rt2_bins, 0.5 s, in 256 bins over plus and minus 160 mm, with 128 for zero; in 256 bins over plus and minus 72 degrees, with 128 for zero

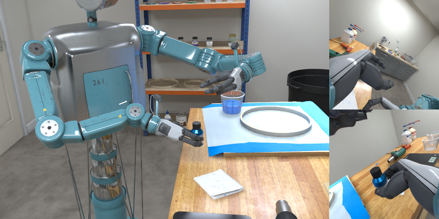R 512 117 132, 22 86 -46, 97 -25 0, 35, tips 16 21 124, 20 71 125, 4 71 125. L 572 107 324, -47 -84 -26, -87 49 0, 28, tips 15 -17 124, 15 -77 125, 6 -44 74. Camera 1312 -589 660, -75 54 -37, 60 80 -4

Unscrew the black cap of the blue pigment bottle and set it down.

0 120 93 190 117 131 153 202 128 128 128 128 128 128 128 128 128 128 128 128 128 128 128 179 128 128 128 128 128 128 128 128 128
